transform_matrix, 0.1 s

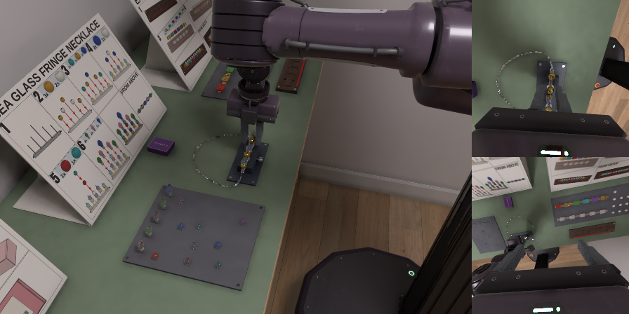R 539 -166 360, 0 0 -100, 0 -100 0, 110. L 440 9 51, 0 0 -100, -100 -9 0, 21. Camera 206 757 724, 25 -68 -68, -94 -35 1
right matrix: 1.000 0.000 -0.002 0.539 0.000 -1.000 0.000 -0.166 -0.002 0.000 -1.000 0.360; gripper: 0.110
left matrix: 0.089 -0.996 0.001 0.440 -0.996 -0.089 0.002 0.009 -0.002 -0.001 -1.000 0.051; gripper: 0.021

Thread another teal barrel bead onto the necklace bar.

right matrix: 1.000 -0.002 -0.001 0.539 -0.002 -1.000 0.000 -0.166 -0.001 0.000 -1.000 0.360
left matrix: 0.089 -0.996 0.001 0.439 -0.996 -0.089 0.002 0.009 -0.001 -0.001 -1.000 0.058
